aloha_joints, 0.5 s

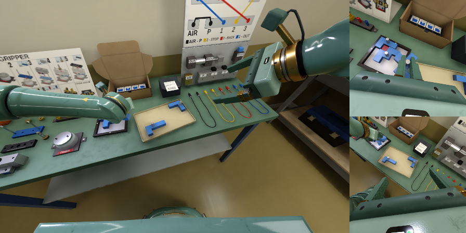R joints 76 58 -40 137 -129 94 -21, 435 -153 305, 54 51 -67, 82 -48 29, 110. L joints 100 43 -110 122 70 -109 -32, 532 237 117, 67 32 -67, 43 -90 1, 12. Torso joints 316. Base. Camera 152 -2 498, 64 -1 -76, -2 -100 0
[1.742, 0.755, -1.926, 2.133, 1.222, -1.907, -0.551, 0.11, 1.321, 1.005, -0.697, 2.399, -2.246, 1.647, -0.364, 1.00, 0.316, 0.000, 0.000, 0.000]

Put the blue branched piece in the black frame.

[1.708, 0.759, -1.974, 2.086, 1.375, -2.099, -0.228, 0.00, 1.321, 1.005, -0.697, 2.399, -2.246, 1.647, -0.363, 1.00, 0.316, 0.000, 0.000, 0.000]
